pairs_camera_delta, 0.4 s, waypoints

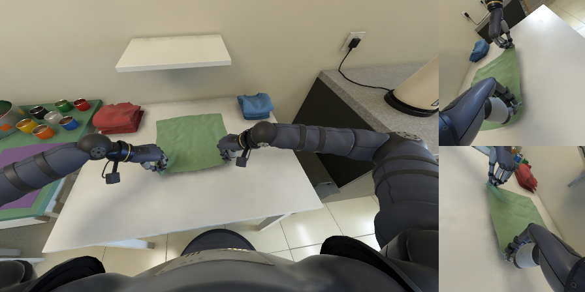R 29 50 597, 0 60 80, -86 -41 31, 0, tips 14 38 125, 22 49 125, 4 49 125, -13 47 122, -28 49 110. L -232 89 569, 0 60 80, -88 38 -29, 0, tips 15 -41 123, 21 -54 125, 4 -51 124, -13 -49 122, -28 -50 109. Base. Camera 551, 0 -60 -80

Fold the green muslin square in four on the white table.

R: position x=+0 y=+0 z=+1 thumb thumb_x=+1 thumb_y=+12 thumb_z=-3 index index_x=-1 index_y=-6 index_z=-2 middle middle_x=+0 middle_y=-3 middle_z=-1 ring ring_x=+0 ring_y=+1 ring_z=+0 little little_x=+0 little_y=+0 little_z=+0 | L: position x=+0 y=+0 z=+1 thumb thumb_x=+1 thumb_y=-4 thumb_z=-1 index index_x=+0 index_y=+4 index_z=-1 middle middle_x=+0 middle_y=+0 middle_z=+0 ring ring_x=+0 ring_y=+0 ring_z=+0 little little_x=+0 little_y=+0 little_z=+0 | base forward=-73 left=+0 turn_left=+0.0
